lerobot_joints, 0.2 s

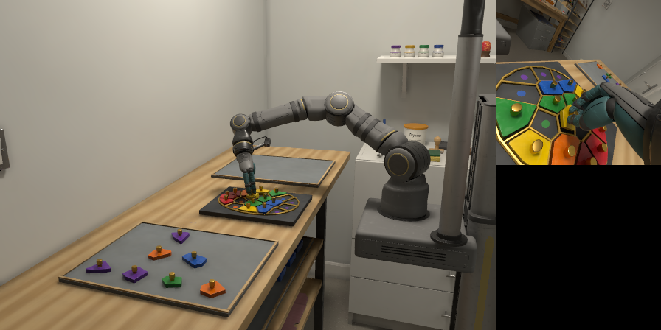R joints 25 55 50 66 3 83 -90, 497 126 50, -17 5 -98, -27 96 9, 3, tips 13 31 105, 20 46 105, 5 48 106. Torso joints 526. Base. Camera 29 1360 512, 35 -90 -28, -93 -36 -2
{"j1.pos": 25.4, "j2.pos": 54.9, "j3.pos": 50.4, "j4.pos": 66.5, "j5.pos": 2.8, "j6.pos": 82.6, "j7.pos": -90.2, "grip.pos": 4, "thumb_x.pos": 13.1, "thumb_y.pos": 31.1, "thumb_z.pos": 104.6, "index_x.pos": 19.7, "index_y.pos": 46.2, "index_z.pos": 105.1, "middle_x.pos": 4.7, "middle_y.pos": 48.2, "middle_z.pos": 105.9, "t1.pos": 526.2, "forward.pos": 0.0, "left.pos": 0.0, "turn_left.pos": 0.0}

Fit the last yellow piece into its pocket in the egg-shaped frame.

{"j1.pos": 24.9, "j2.pos": 55.6, "j3.pos": 50.2, "j4.pos": 65.6, "j5.pos": 2.5, "j6.pos": 82.7, "j7.pos": -90.6, "grip.pos": 0, "thumb_x.pos": 11.1, "thumb_y.pos": 42.1, "thumb_z.pos": 100.6, "index_x.pos": 19.3, "index_y.pos": 41.9, "index_z.pos": 103.6, "middle_x.pos": 5.4, "middle_y.pos": 40.6, "middle_z.pos": 102.3, "t1.pos": 526.2, "forward.pos": 0.0, "left.pos": 0.0, "turn_left.pos": 0.0}
